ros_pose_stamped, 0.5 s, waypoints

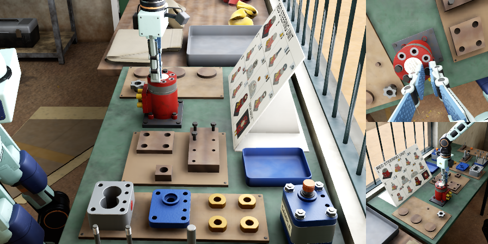R 467 30 969, -1 0 -100, -34 -94 0, 12. Base. Camera 314 -1095 1527, 16 83 -53, 98 -21 -2
pose: {position: {x: 0.4669, y: 0.0305, z: 0.9695}, orientation: {x: -0.985, y: 0.174, z: 0.005, w: 0.002}}
gripper: {position: 0.0119}
base: {forward: 0.0000, left: 0.0000, turn_left: 0.000}

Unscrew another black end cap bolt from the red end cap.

pose: {position: {x: 0.4616, y: 0.0260, z: 0.9699}, orientation: {x: -0.723, y: 0.691, z: 0.004, w: 0.002}}
gripper: {position: 0.0269}
base: {forward: -0.0001, left: 0.0001, turn_left: 0.000}
